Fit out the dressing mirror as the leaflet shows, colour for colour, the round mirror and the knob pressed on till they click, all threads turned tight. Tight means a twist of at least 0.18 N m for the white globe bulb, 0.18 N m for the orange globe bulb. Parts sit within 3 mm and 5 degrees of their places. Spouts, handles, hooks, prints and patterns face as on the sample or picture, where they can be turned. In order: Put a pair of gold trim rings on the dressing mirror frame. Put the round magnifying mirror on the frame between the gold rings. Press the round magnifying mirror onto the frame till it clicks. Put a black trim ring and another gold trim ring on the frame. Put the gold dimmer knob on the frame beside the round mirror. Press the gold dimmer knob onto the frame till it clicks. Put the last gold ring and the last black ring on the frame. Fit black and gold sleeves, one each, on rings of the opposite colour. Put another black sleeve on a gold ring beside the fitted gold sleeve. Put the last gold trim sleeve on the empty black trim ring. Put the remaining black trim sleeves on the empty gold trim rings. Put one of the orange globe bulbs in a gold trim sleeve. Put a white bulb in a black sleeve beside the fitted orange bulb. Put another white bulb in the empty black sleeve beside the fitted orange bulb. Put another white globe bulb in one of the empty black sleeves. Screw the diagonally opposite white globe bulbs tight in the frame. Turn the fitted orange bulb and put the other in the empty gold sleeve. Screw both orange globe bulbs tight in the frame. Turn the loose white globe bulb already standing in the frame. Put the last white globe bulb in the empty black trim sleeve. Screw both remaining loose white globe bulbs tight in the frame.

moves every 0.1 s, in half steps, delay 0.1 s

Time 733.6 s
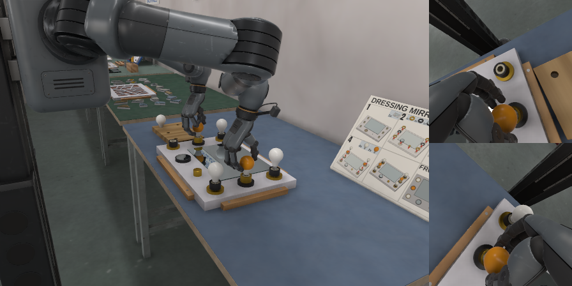C522 R526606472538591517411541480036t517517624i526570625m506568624r487540563e517519392 L487605555528591530548459578053t517488624i527419625m506418625r487460566e408518573

R501500510500604500500r500500497e497506490 L506498498500400500500
R503498510502604499500r500500497e498504484 L506500498498400501500
R505500509501604498500 L508500500498398499500
R507500509499606498500t501521496r500501497 L509500502500398500500
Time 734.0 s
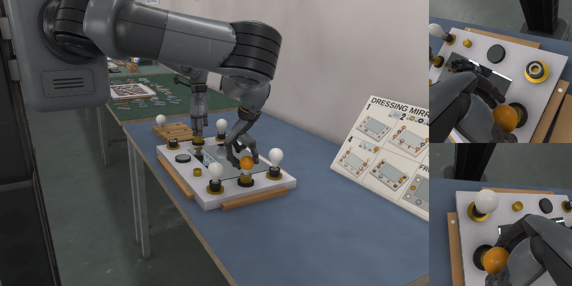C522 R526606473538591485423541550036t517517624i526570625m506567624r487540560e516520389 L487605554499591542481459589053t517488624i527419625m506418625r487460566e405519573

R509498508500606500500 L507500504498400501500
R508500506502604499500 L507500504498400499500
R509500504501606498500r500501499 L506500507500396500500
R509498502499606498500e495510491 L504500507500398500500
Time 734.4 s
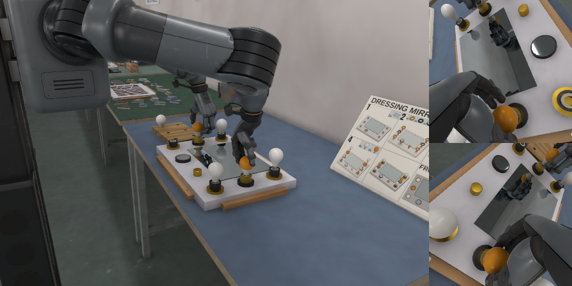C522 R527606473516591462482541590036t516516624i526569625m506567624r487541557e515523386 L488605555471591529424459550053t517488624i527419625m506418625r487460566e403521573

R511500501500608500500 L504500507498398501500
R510500499500608500500 L502500508498398501500
R509498495499604498500 L498502509500398500500
R507498494499604498500 L500500508500398500500e501510498
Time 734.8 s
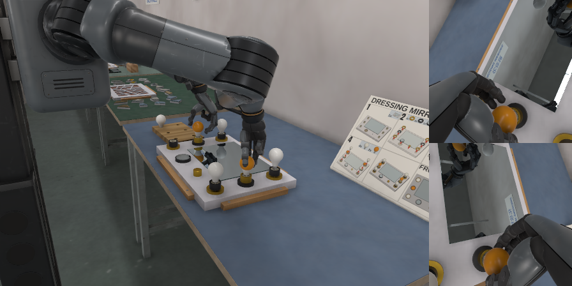C522 R528606473483591462552541575036t515516624i525569625m506567624r487542557e514527385 L488605556458591500411459482053t517488624i527419625m506418625r487460566e402524573

R507500494499606498500 L498500507500400500500
R504500493500608500500e496518507 L496500507500398500500
R502498491500606500500t504523496i499489497m500492497r500501500 L493500506500396500500
R499500490498606501500 L493500506500396500500
